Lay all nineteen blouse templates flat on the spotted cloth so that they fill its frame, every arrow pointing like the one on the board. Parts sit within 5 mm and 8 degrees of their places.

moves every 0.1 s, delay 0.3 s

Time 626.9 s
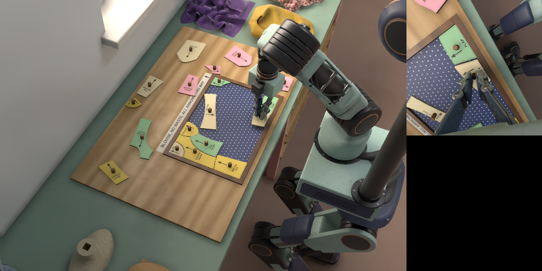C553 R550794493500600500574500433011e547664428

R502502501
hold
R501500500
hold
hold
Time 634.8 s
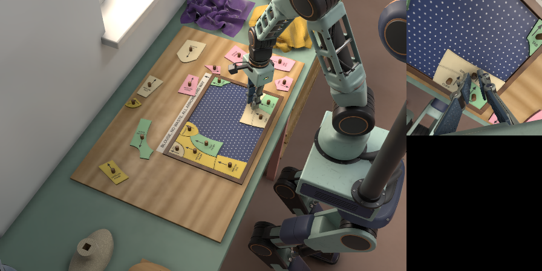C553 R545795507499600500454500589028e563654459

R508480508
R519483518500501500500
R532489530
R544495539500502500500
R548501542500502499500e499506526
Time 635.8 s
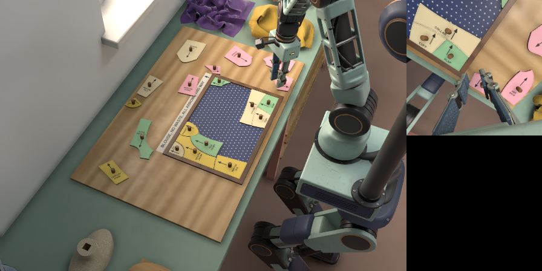C553 R571789530499600499458500591028e571654473

R500501500
hold
hold
R500506500
R500511500
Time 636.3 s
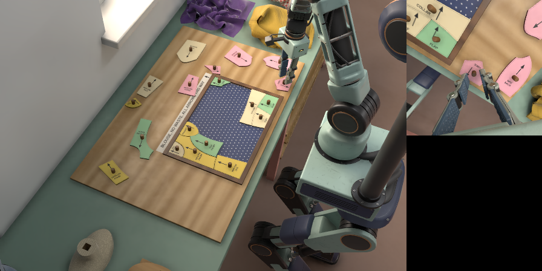C553 R575791533500600500458500591028e570655476

R500510500
R500506500
R500503500501500500500
hold
hold
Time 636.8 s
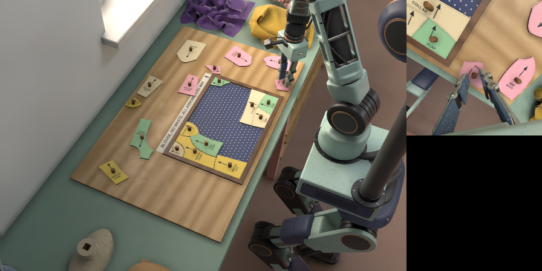C553 R575795533500600500458500591028e568657479

hold
R500500500500500500472
hold
hold
hold
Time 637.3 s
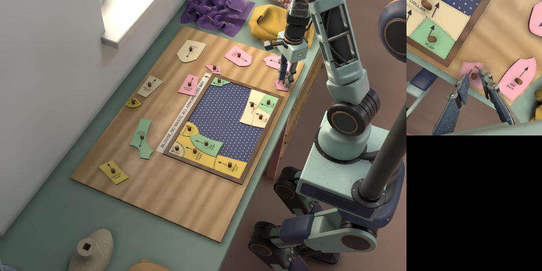C553 R575796533500600501458499591026e568657478

hold
hold
R499498500
R498489499500503500500
R495481499500507500500
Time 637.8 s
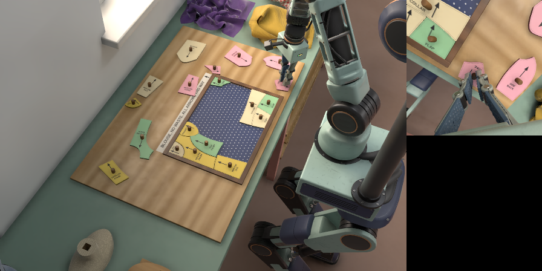C553 R575796533500600501458499591011e568657478

R489481498500516500500
R481485496500527500500
R472492494500539500500e478504482
R466497494500548500500e469510482
R463500493499553500500e466514482
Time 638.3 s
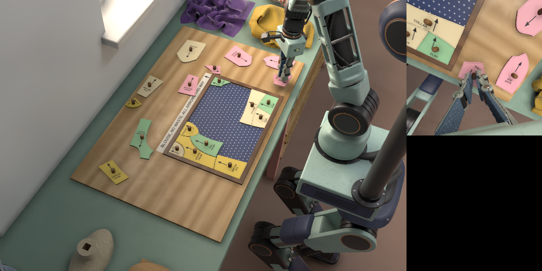C553 R570788532500600501481499598011e568654471

R462500493500555500500e465516481
R462501493500555500500e466518479
R462501493500556501500e467521478
R462500494500555501500e468523478
R462500493500555501500e469524478
